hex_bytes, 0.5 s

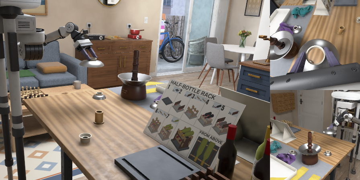R -240 316 1643, 62 71 -34, -49 0 -87, 55. Base. Camera 598, 2 29 96, 100 -7 0

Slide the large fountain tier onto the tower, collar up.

C2449D70FB3B8074B39C9800800800
